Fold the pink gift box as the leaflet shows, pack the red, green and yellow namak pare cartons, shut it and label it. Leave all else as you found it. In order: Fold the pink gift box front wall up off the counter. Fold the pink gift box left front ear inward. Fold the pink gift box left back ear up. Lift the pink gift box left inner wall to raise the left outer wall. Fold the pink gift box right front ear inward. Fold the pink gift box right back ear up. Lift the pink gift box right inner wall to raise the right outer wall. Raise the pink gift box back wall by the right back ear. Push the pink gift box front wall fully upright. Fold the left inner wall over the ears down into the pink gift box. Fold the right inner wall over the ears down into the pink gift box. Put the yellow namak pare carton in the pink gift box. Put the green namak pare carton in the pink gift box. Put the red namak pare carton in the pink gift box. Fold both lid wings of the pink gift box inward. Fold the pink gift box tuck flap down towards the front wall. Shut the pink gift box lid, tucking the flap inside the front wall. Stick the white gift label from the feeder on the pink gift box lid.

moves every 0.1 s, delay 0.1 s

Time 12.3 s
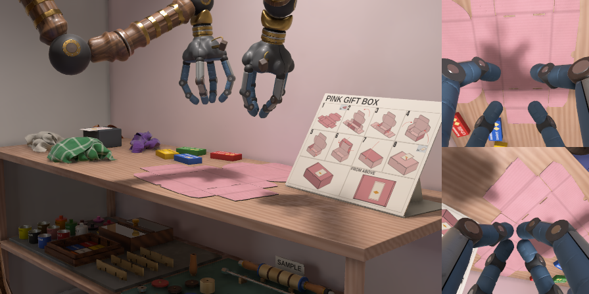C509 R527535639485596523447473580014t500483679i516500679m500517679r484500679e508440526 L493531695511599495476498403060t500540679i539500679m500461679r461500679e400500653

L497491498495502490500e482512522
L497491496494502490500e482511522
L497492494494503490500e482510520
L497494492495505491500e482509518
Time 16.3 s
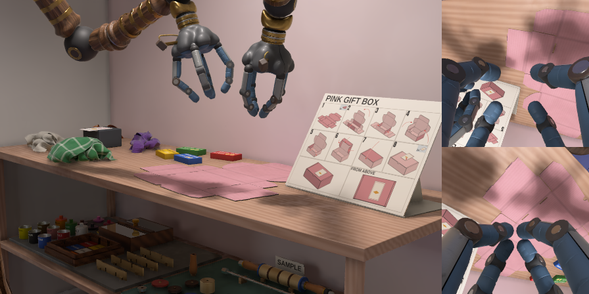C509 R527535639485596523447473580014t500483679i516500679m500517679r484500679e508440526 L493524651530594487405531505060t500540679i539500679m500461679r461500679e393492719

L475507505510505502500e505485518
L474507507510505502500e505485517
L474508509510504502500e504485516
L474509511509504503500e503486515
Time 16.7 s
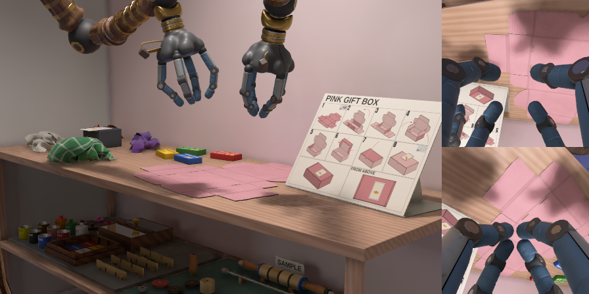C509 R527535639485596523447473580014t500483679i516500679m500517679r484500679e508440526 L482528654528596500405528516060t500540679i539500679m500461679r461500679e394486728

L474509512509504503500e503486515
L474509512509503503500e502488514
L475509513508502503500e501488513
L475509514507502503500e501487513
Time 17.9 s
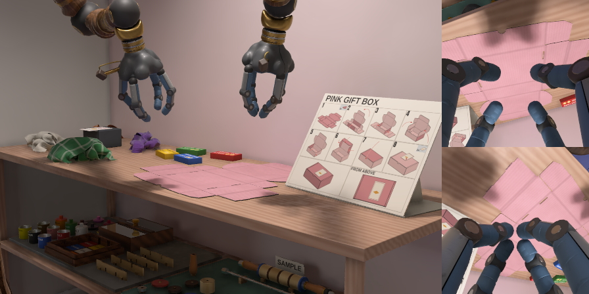C509 R527535639485596523447473580014t500483679i516500679m500517679r484500679e508440526 L452539673521593529406510534060t500540679i539500679m500461679r461500679e392471745

L485503511504501502500e499494506
L486503510503501502500e498495505
L488502508503500502500e499495504
L489501507503500501500e500496503
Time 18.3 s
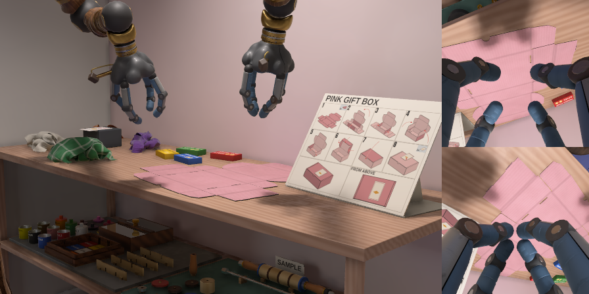C509 R527535639485596523447473580014t500483679i516500679m500517679r484500679e508440526 L446541677519592534407506536060t500540679i539500679m500461679r461500679e391468748

L491501506e500496503
L493501505501500501500
L495500503501500501500
L496500502
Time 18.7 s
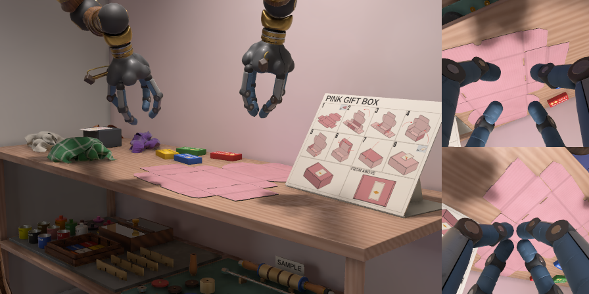C509 R527535639485596523447473580014t500483679i516500679m500517679r484500679e508440526 L443541680518592536407504536060t500540679i539500679m500461679r461500679e390467750

hold
hold
hold
R498501501 L498501500
R498506501e501508503 L498507500e501506500
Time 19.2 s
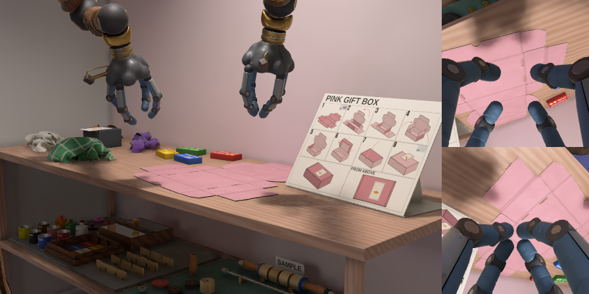C509 R527535639485596523447473580014t500483679i516500679m500517679r484500679e508440526 L442541680518591537407504536060t500540679i539500679m500461679r461500679e390467750

R498514500e501516502 L499515500e502514500
R499521500e501522503 L499521500e501520500
R499525500e500525503 L499525501e499522500
R498523500e500524503 L499524501e499522500
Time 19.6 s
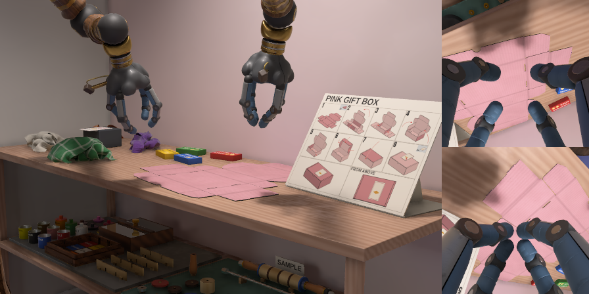C509 R527543639485596523447473580014t500483679i516500679m500517679r484500679e508446526 L442549680517591536407503536060t500540679i539500679m500461679r461500679e390472750

R499519500e501522502 L499520500e500521500
R499519500e501522503 L498520500e500520500
R498519500e501521503 L498520500e500519500
R498516500e501518502 L499516500e501518501
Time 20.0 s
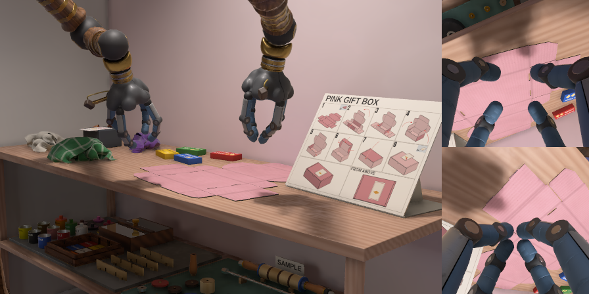C509 R527553639485596523447473580014t500483679i516500679m500517679r484500679e507456526 L442559680517591537407503536060t500540679i539500679m500461679r461500679e390482750

R499509500e502513502 L499509500e502514501
Le501506501
hold
hold
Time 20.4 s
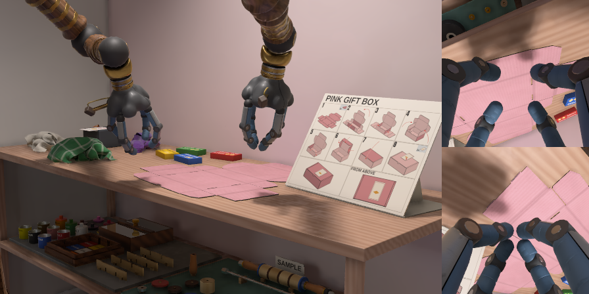C509 R527556639485596523447473580014t500483679i516500679m500517679r484500679e508461526 L442563680518591537407504536060t500540679i539500679m500461679r461500679e391488750

L498500500
hold
R496501506 L504503498
R492504516 L512509494501500500500
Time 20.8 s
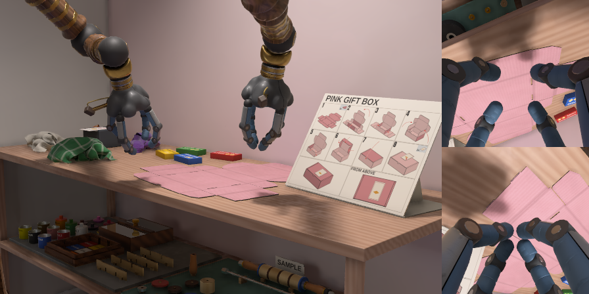C509 R527556639485596523447473580014t500483679i516500679m500517679r484500679e508461526 L442563680518591537407504536060t500540679i539500679m500461679r461500679e391488750

R487507525501500501500 L517512491
R484509532502500501500 L518513490501500500500
R482511538502500501500e505514531 L518513489501500501500
R479513543503500501500e505514536 L518513489501500500500
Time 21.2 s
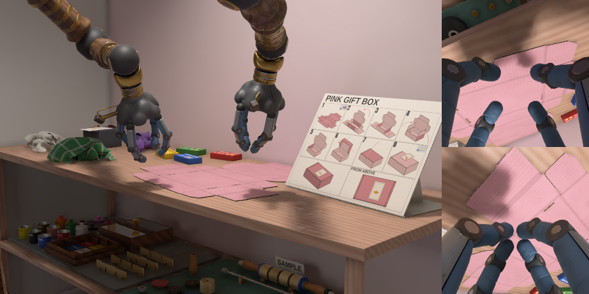C509 R521560651483596524447470579014t500483679i516500679m500517679r484500679e509466534 L450569676516591538407502536060t500540679i539500679m500461679r461500679e396491744

R477513546503500501500e503516538 L516515492501500500500
R477513546503500501500e501518539 L512519495501500500500
R478513546503500501500e500517539 L508519498
R478514545503500501500e498517540 L504517501501501499500
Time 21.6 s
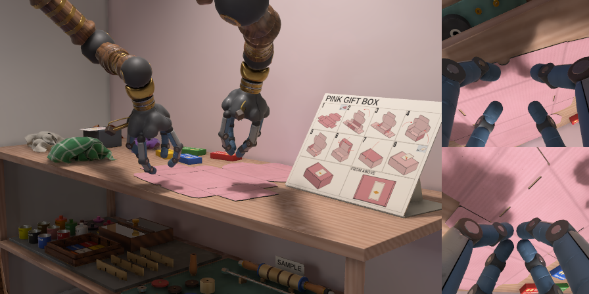C509 R512567671481594528448466578014t500483679i516500679m500517679r484500679e511472550 L457576673515590540406500535060t500540679i539500679m500461679r461500679e402494737

R477514545503500501500e496516540 L501512502
R478515544503500501500e494516541 L499504501500500500500
R481519537503500501500e492517535 L498500500
R487526526503500501500
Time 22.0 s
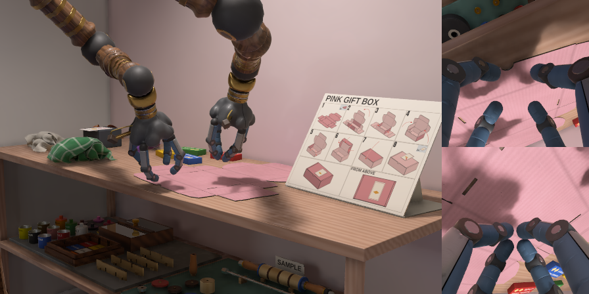C509 R502574691478593531448462577014t500483679i516500679m500517679r484500679e509479567 L458580673515590541407500535060t500540679i539500679m500461679r461500679e402495735

R492527514
R496523506502500500500
R498517502
R498511501
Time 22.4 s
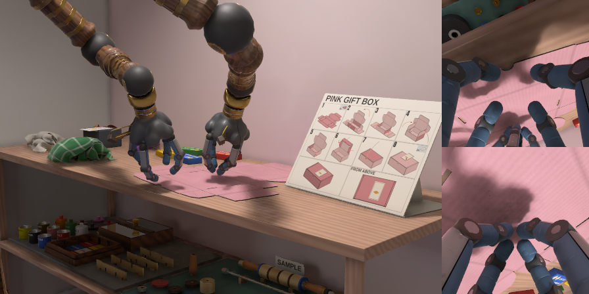C509 R499585697476591533448459575014t500483679i516500679m500517679r484500679e505486575 L458580673515590541407500536060t500540679i539500679m500461679r461500679e402495735

R499508500
R499508499
R499506500
R498504500t500497502
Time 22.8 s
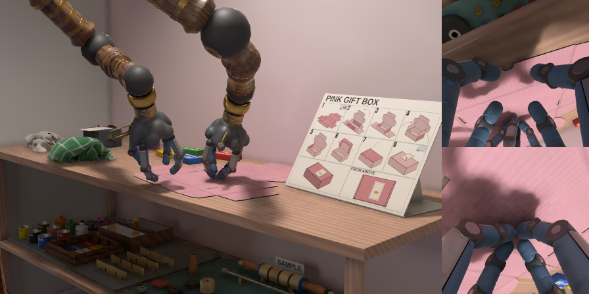C509 R499588697477591533448459575010t500487677i516500679m500517679r484500679e503488576 L458580673515590541407500536060t500540679i539500679m500461679r461500679e402495735

Rt500495503
Rt500494504
Rt500493505
R497504501t500492505
R497507501t500491505
R497510501t500489505
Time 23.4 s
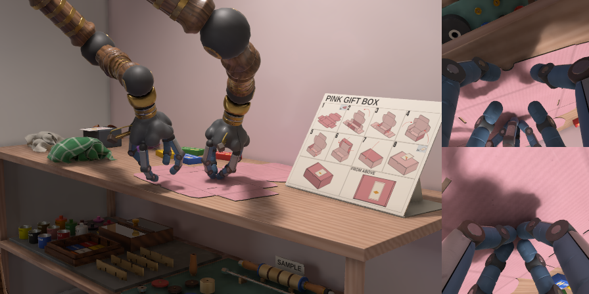C509 R500589697477591533448460575009t500488676i516500679m500517679r484500679e503488576 L458580673515590541407500536060t500540679i539500679m500461679r461500679e402495735

R497512501t500488506
R497514502t500486507
R497515502500500500500t500485507
R496515502t500483508
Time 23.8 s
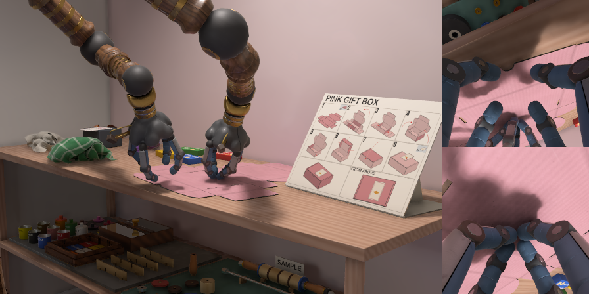C509 R500589697477591534448459575007t500490675i516502678m500517679r484502678e503489577 L458580673515590541407500536060t500540679i539500679m500461679r461500679e402495735

R496515502t500482509i502498501
Rt500480510i503497502r497496502
Rt500478511i504496502
Rt500477511
R496516502t500475511i504495502r496495502 L500505501
Rt500474511i505495502 L502515502
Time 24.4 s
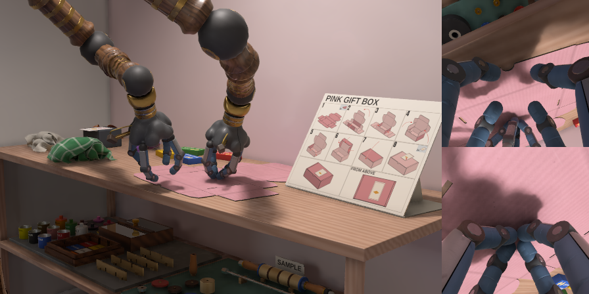C509 R500589697477591534448459575007t500490675i515502678m500517679r485502678e502489576 L458580673515590541407500536060t500540679i539500679m500461679r461500679e402495735

Rt500472512i505494503r496494502 L502517502
Rt500471512r495494502 L502511503
Rt500471513i506494503r495494503 L503505503
Rt500470513i506494503r495494503 L504502504
